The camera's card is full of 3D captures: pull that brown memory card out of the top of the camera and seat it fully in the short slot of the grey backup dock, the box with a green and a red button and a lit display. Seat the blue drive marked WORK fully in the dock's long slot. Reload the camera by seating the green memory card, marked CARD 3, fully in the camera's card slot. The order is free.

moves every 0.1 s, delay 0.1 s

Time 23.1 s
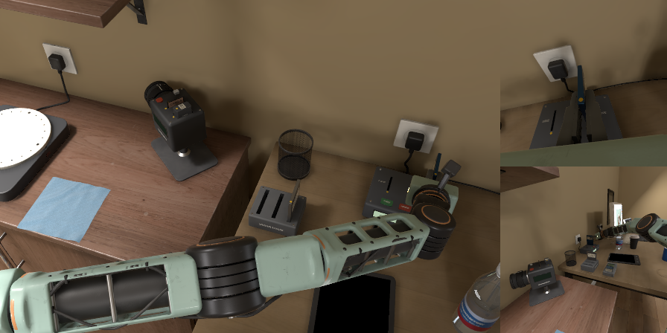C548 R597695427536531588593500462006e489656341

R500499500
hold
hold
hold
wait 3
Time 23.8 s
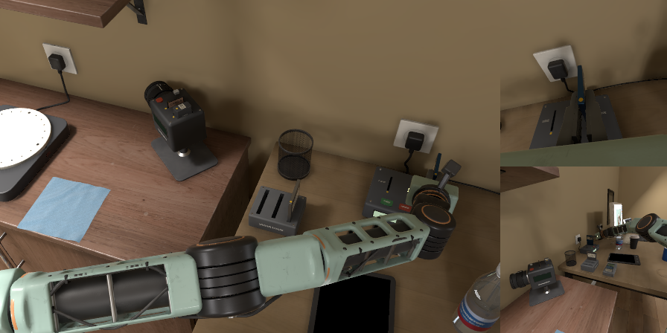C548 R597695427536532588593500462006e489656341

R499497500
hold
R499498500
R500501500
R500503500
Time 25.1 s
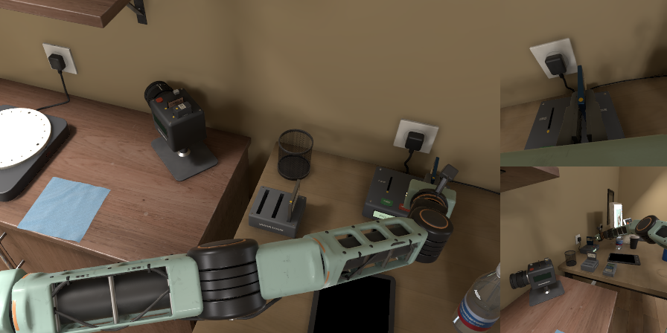C548 R597699427536532588593500462006e489658341

R500507500
R499506500
R500507500
R500507500
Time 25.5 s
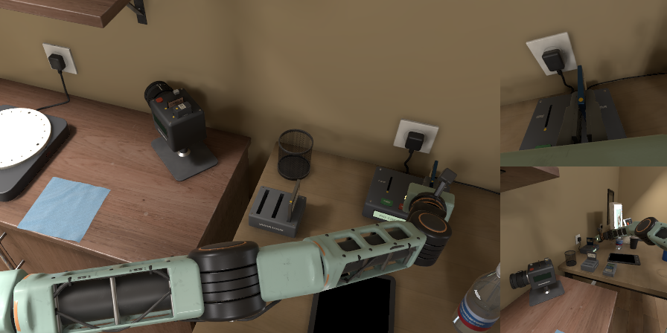C548 R597702427536532588593500462006e489660341

R500507500
R499506500
R499506500
R500505500
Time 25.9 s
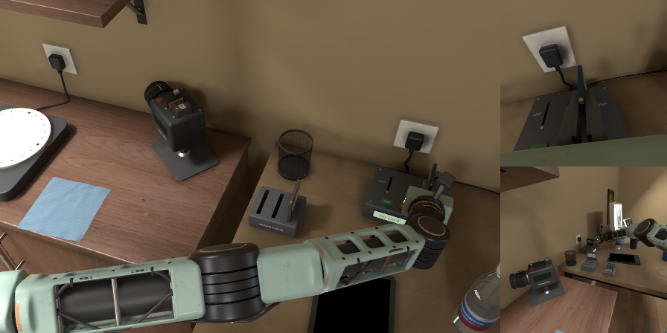C548 R597704427536532588593500462006e489662342

R500505500
R500504500
R499504500
R499505500
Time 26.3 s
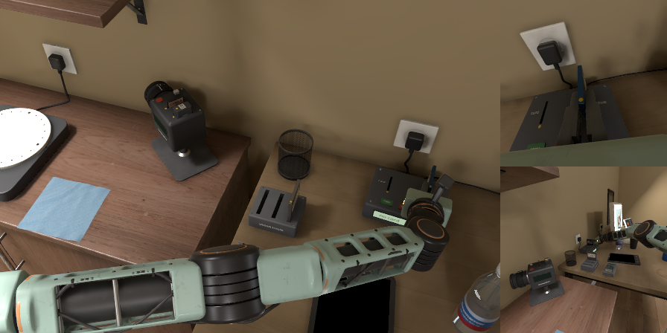C548 R597705427536531588593500462006e489663342

R500500500500500500500
hold
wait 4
R499500500500500500511
hold
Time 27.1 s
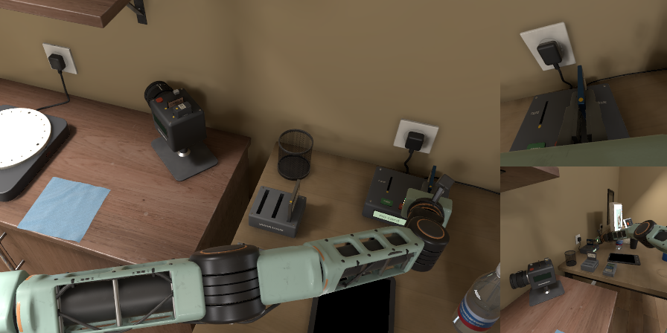C548 R597705427536531588593500462006e489663342

hold
hold
R500499500
R500499501
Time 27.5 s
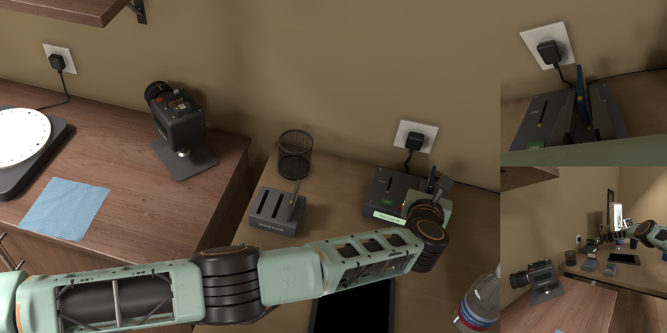C548 R597706427536531588592500462017e489663341

R500495501
R499488501
R499478500
R499472499
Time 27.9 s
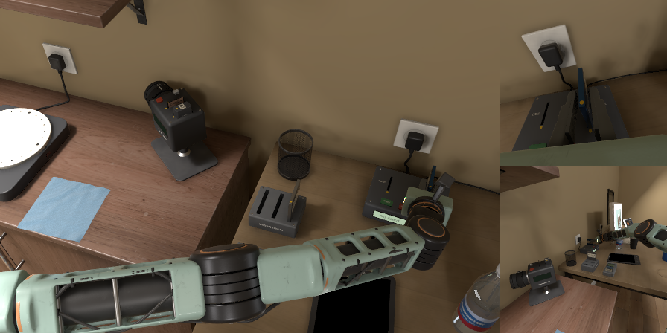C548 R597702427536531588593500462017e489661341

R497468500500501501496
R489463504501502502500
R477464510502504504500
R463474517503505506500
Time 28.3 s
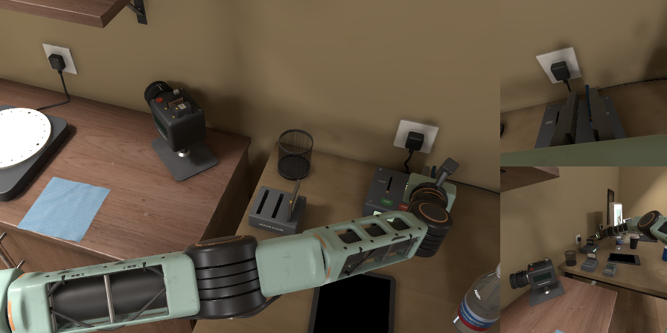C548 R595693428537531588592502461013e489653339

R452485521503507507500
R442491525503508509500
R434492528503508510500
R429492530502508511500
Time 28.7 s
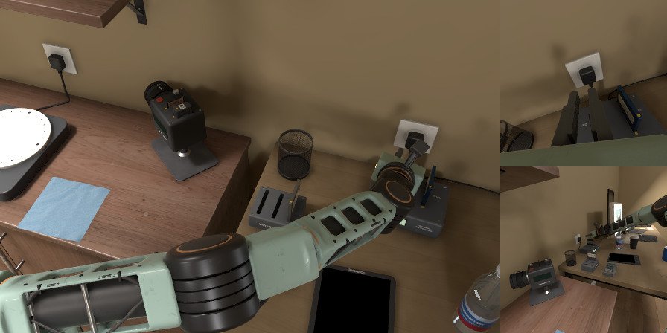C548 R579687435542531585588511453013e486637328

R426493530501508512500
R425492528499508512500e503525467
R426490526498508511500e503525478
R427489526498508509500e503517493
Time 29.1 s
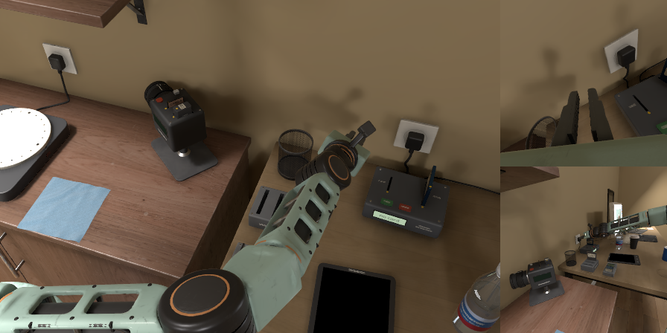C548 R555685445545536581580523445013e486640315

R427489525497507508500e502507504
R427490524496507508500e501495513
R426490524495507507500e500487522
R426491523494508506500e499480530
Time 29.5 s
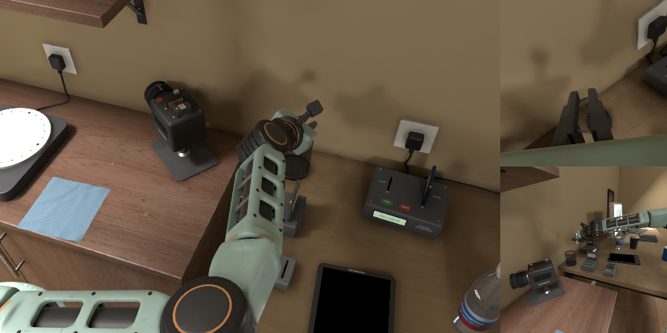C548 R530681453548544576572528437013e487644314

R425491523493507505500e497476537
R425491521492507503500e494471543
R425491520491507502500e491469548
R426491519490508500500e487467555
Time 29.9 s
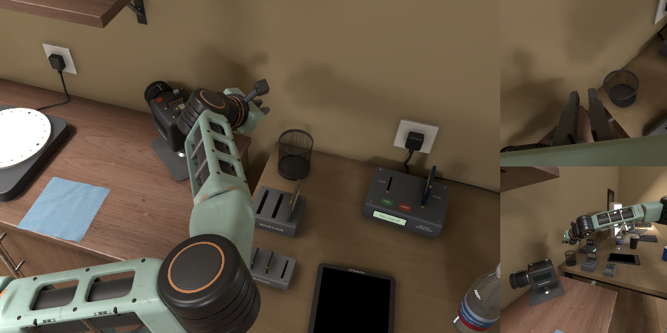C548 R501678461553553566565526428013e485634329

R426491519490508498500e483467561
R426493519490507495500e478468567
R427494520489507493500e473471572
R432500519490507491500
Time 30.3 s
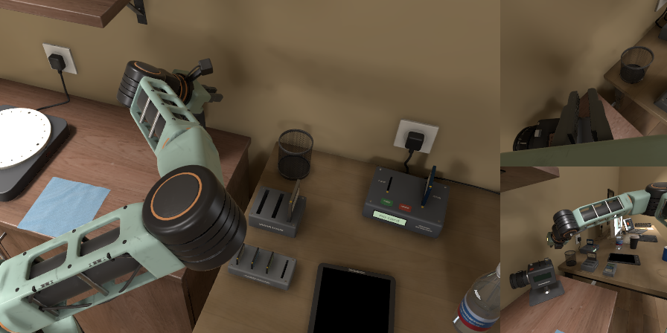C548 R480676467559557557560516421013e481625344

R439506518491506490500
R454512514494505491500
R471515510496503493500
R485513505
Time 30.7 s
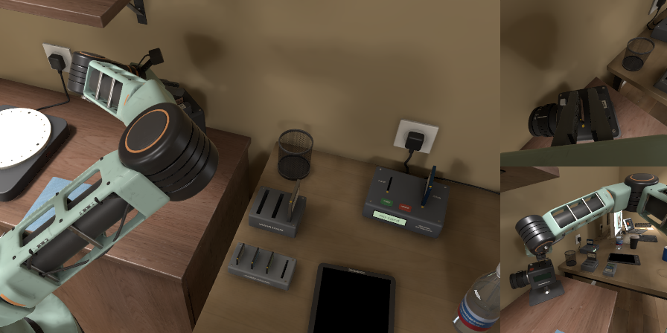C548 R460678473569555547555502417013e471619367

hold
hold
hold
hold
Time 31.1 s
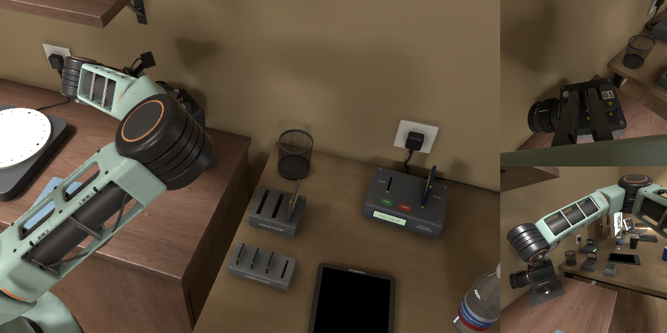C548 R458681474570554546554500416013e468620373

R500505500
R500509500
R500515501
R500516501
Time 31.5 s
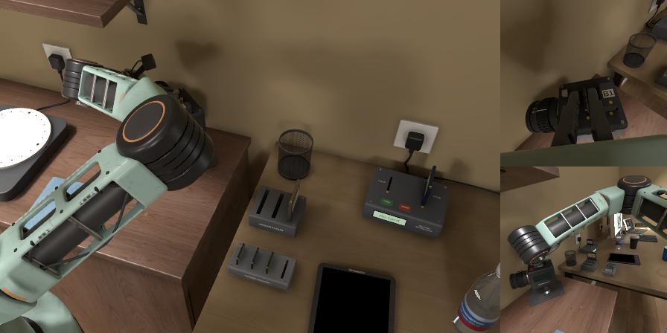C548 R458683474570555546554500416013e469621374

R500514500
R500511500
hold
hold
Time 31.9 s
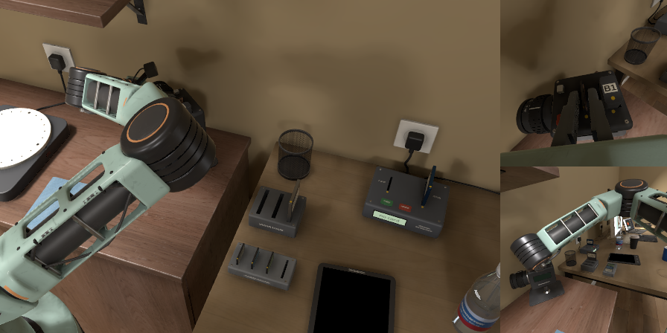C548 R458687474570554546554500416013e469623375

R499500500
R500500499500500500487
Re501504500
hold
hold
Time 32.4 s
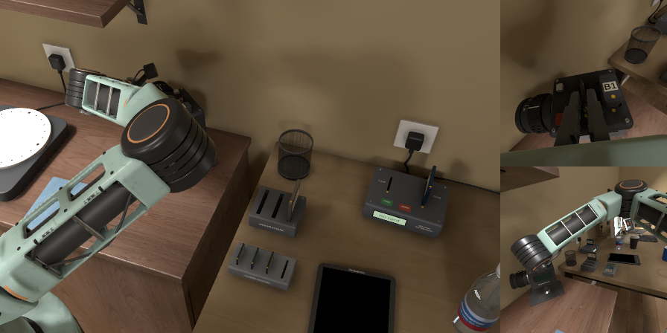C548 R458688474570554546554500416003e469624375

R500499500
hold
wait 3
R500491500
R500481500
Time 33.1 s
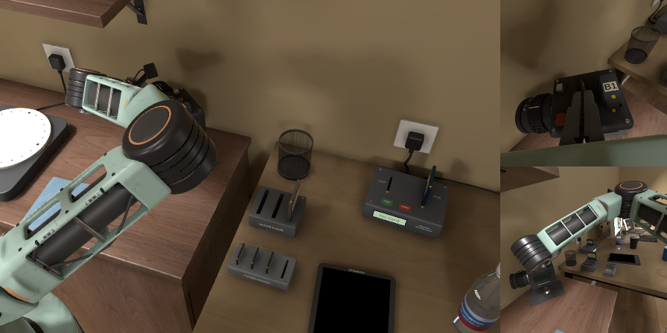C548 R458687474570554546554500416002e469624375

R501466500
R505459500502500501500
R526463502510497502500e512492467
R550475503518495504500e528510449
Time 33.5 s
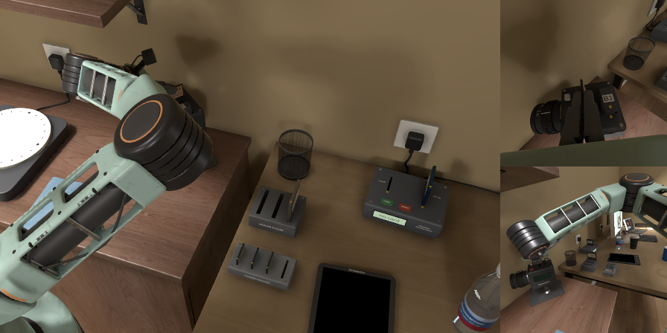C548 R459677474570554547555502416002e468619372

R571491501524492503500e539528436
R578500499525490501500e540540432
R579507496523488498500
R579510492520487496500
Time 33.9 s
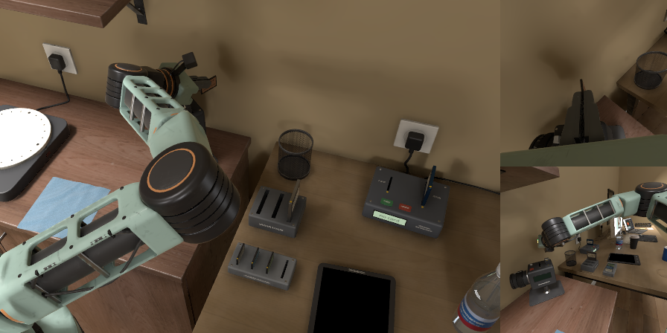C548 R485674475563540567562526426002e481629349

R578512488517487494500
R577512484513486492500
R576514480509486491500
R575514477504486490500
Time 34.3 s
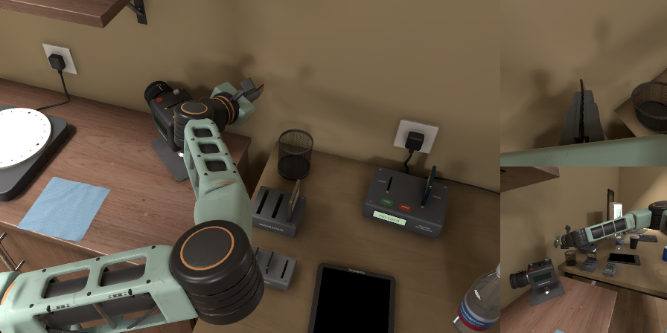C548 R508677472555525580573532440002e487641334

R575515474500486490500
R575515472495487490500
R574515468491488491500
R574515465488489492500
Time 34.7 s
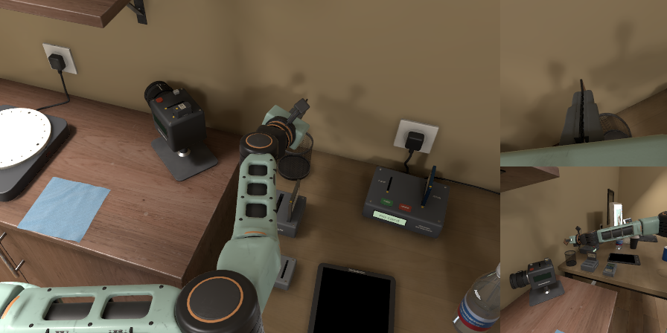C548 R533682463544520587585523452002e489651320

R573516462484490494500
R572516460482492496500
R569518458480493498500
R565521457479495500500e495476535
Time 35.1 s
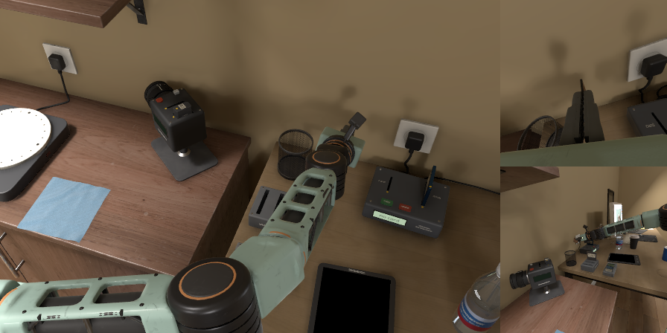C548 R558688451536533587591509459002e487643321

R555530459481497501500e499493533
R543538466484499501500e503509529
R528540476489500501500e504517519
R516534486493500501500
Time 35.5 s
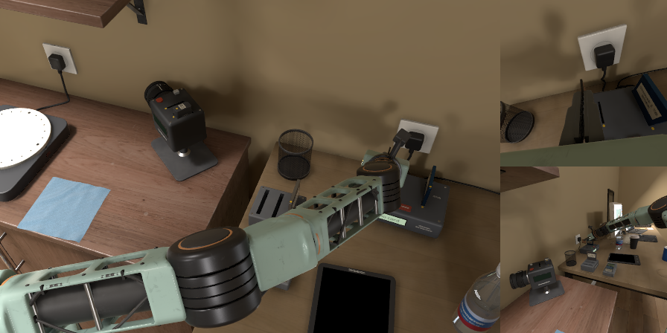C548 R577700437532552579593501462002e487641333

R507520494
hold
R501503500
R500500500
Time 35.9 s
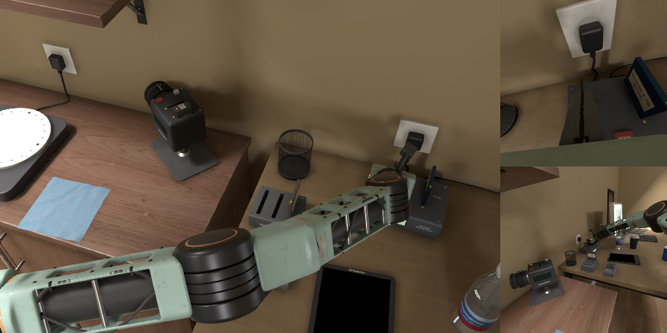C548 R579705436532554578593500462002e488644335

hold
hold
hold
hold
R499498499
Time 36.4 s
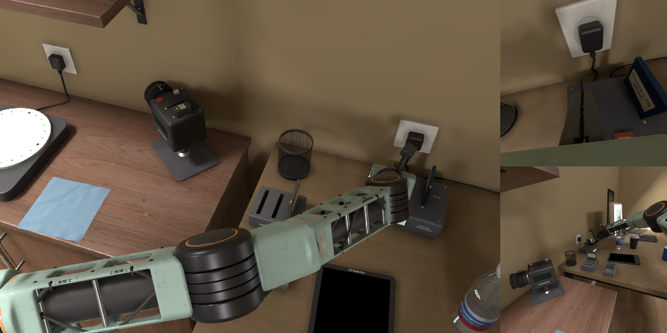C548 R579706436532554578593500462002e488644335

hold
hold
R500499500
R499499502
hold
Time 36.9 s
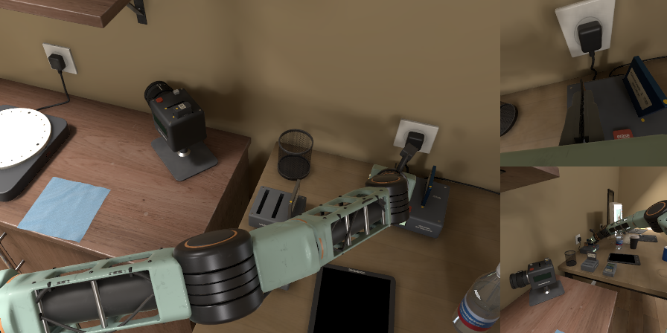C548 R579705435532554578592500462002e488643334

hold
R500501500
R500503499499500500500
R501506499
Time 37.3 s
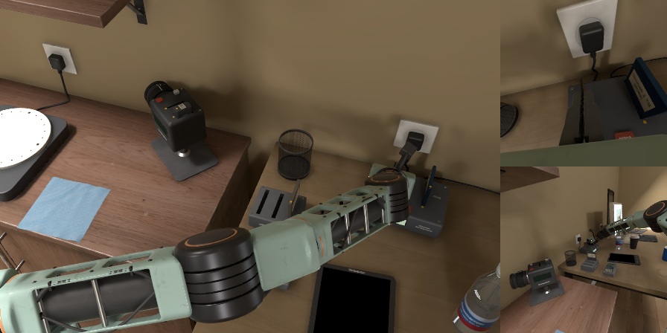C548 R579705436532554578593500462002e488644335

R500507500
R500506500
R500505500
R500504500
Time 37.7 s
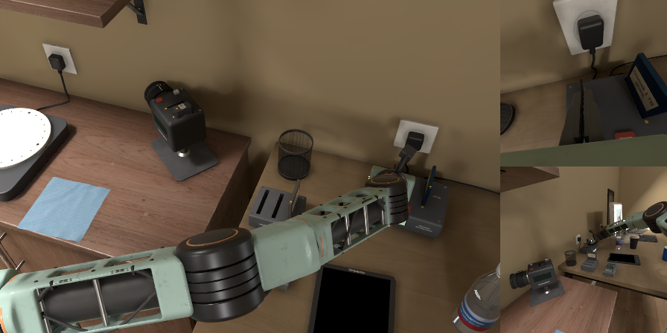C548 R579707436532555577593500462002e488645335

R500504500
R500504500
R500504500
R500505500
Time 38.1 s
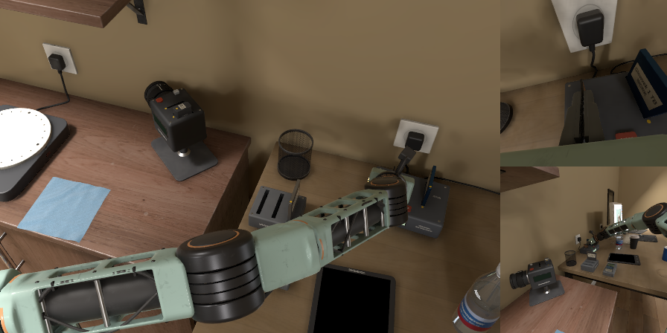C548 R579709436532555577593500462002e488646336

R499505500
R499506500
R499506500
R500507500
